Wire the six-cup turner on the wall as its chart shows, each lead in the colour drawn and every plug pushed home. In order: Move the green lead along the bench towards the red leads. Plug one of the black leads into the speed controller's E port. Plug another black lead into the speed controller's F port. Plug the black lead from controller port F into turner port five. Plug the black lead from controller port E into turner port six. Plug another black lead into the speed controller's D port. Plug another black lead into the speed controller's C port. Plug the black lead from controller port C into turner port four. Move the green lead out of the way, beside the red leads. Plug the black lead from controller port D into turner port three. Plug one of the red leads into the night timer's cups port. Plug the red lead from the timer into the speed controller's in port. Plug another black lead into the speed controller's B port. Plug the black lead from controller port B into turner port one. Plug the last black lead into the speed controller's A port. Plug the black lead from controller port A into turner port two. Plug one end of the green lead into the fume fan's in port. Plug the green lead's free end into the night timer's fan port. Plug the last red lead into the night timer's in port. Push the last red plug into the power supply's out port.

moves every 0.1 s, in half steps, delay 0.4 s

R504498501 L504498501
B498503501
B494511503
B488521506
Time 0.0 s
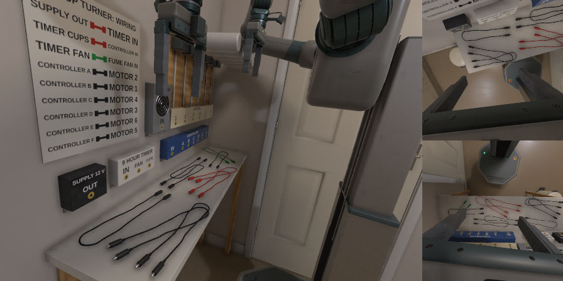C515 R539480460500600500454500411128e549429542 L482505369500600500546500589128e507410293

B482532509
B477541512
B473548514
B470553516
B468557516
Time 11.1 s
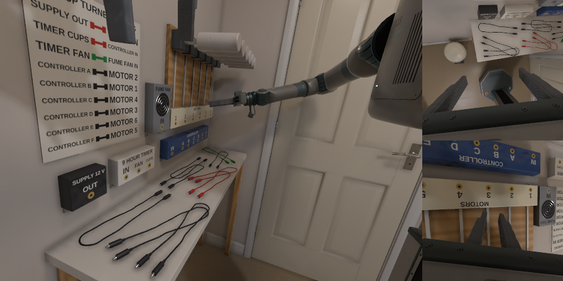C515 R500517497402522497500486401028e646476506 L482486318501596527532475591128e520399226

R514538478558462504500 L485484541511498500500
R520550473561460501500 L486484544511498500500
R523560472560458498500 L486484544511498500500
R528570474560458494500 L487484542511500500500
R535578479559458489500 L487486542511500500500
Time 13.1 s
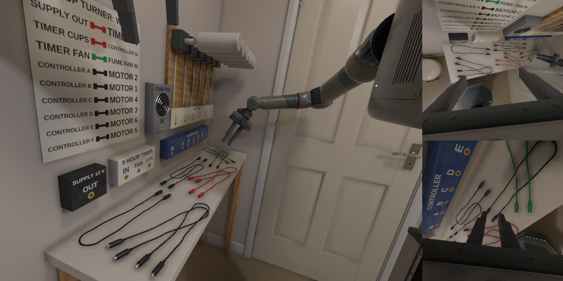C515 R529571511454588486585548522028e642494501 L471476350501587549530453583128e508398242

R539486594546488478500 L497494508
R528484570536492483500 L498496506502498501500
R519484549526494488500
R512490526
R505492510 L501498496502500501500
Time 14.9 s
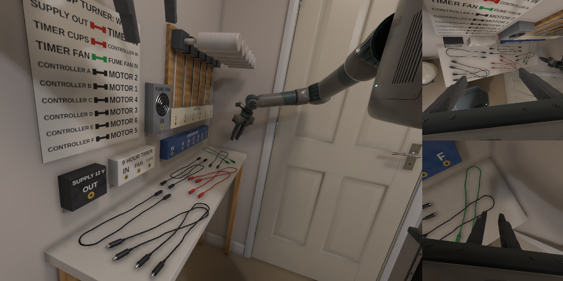C515 R544572545479592534585500553028e640489504 L469474355500585552529450582128e507398245

hold
Re498508499 Le495512502
Re497512501 Le497516503
Re499514502 L501498496e499518502
Re499514502 Le501518503
Re501516504 Le503520503
Re501520504 L503496497e504522506
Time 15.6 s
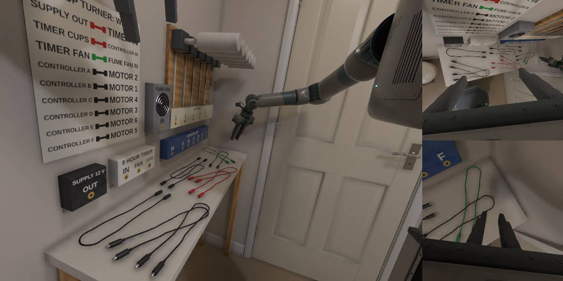C515 R544571545479592534585500553028e640489504 L470474355500585552529450582128e507399244

R501496496e501522504 Le504526506
Re501524504 Le504528506
Re501526504 Le504532506
Re501530504 Le506534506
Re501532504 Le506536506
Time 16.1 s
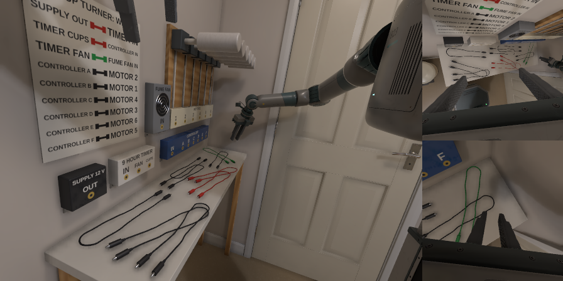C515 R545571545479592534585500553028e641491504 L470474355500585552529450582128e508402244

Re501534504 Le506536506
Re501534504 Le506536508
Re501534504 Le507536509
Re499536504 Le507538511
Re499538504 Le507538511
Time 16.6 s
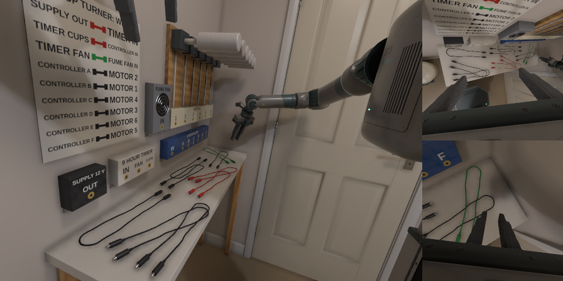C515 R545571545479592534585500553028e642496505 L469474355500585552529450582128e510409244

Re499540504 Le507538511
Re497540503 Le506538513
Re497542503 Le506538513
Re497542503 Le505538515
Re495544502 Le505540515
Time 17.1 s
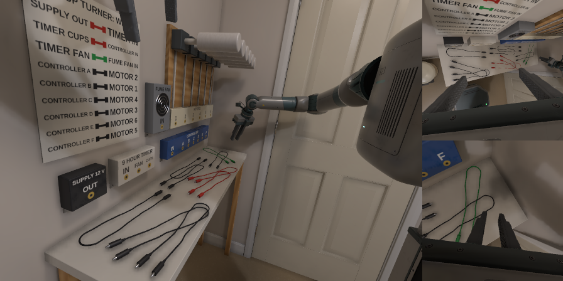C515 R545571545479592534585500553028e643503506 L470474355500585552529450582128e512416245

Re495546502 Le505540515
Re493546502 Le505540517
Re493546502 Le505538517
Re490546503 Le504538518
Re490548503 Le504538518
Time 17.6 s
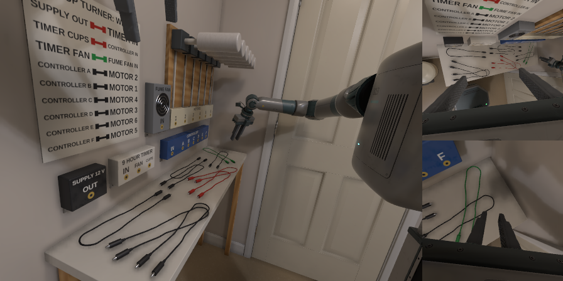C515 R545571545479592534585500553028e643512507 L470474355500585552529450582128e515426247

Re489548502 Le504538518
Re489548502 L501500496e503538520
Re489546502 Le503536520
Re487542502 Le503532520
Re489536502 Le502526518
